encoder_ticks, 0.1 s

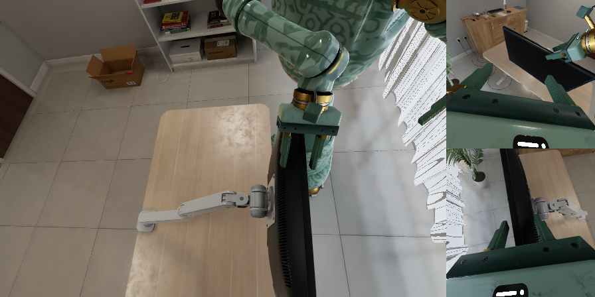R joints 97 -23 -89 62 -143 82 21, 472 259 1278, 56 32 -77, 67 -72 18, 52. L joints -20 43 74 142 -123 99 -37, 302 438 1362, 89 -17 -42, -23 -97 -10, 110. Torso joints 523. Camera 665 364 1769, -18 -45 -87, -73 66 -19
3147,1788,1032,2757,421,2982,2292,52,1817,2537,2885,3661,647,3177,1633,110,523

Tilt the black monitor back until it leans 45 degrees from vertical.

3144,1788,1031,2755,419,2979,2292,52,1817,2537,2885,3661,647,3177,1632,110,523
